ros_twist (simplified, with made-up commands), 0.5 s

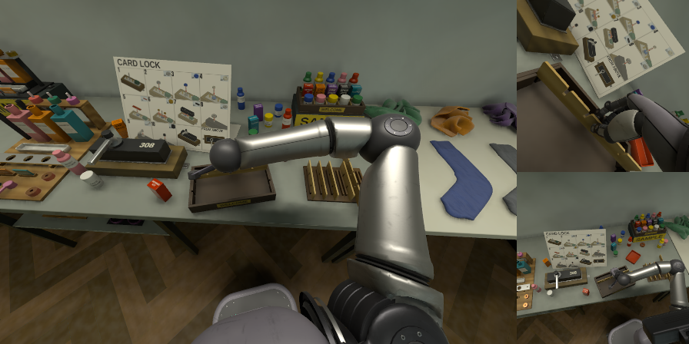R 489 -6 62, 6 -2 -100, 100 -6 6, 0, tips 13 34 104, 23 44 105, 3 45 105, -8 32 49. Base. Head -13 52. Camera 125 -18 493, 60 -13 -78, -22 -98 0

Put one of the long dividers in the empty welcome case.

twist: {linear: {x: -0.001, y: 0.000, z: -0.012}, angular: {x: 0.00, y: 0.00, z: 0.00}}
gripper: {position: 0.000}
thumb: {thumb_x: 0.000, thumb_y: 0.000, thumb_z: 0.000}
index: {index_x: 0.000, index_y: 0.000, index_z: 0.000}
middle: {middle_x: 0.000, middle_y: 0.000, middle_z: 0.000}
ring: {ring_x: 0.000, ring_y: 0.000, ring_z: 0.000}
cmd_vel: {linear: {x: 0.000, y: 0.000}, angular: {z: 0.000}}
head: {pan: 0.00, tilt: 0.00}
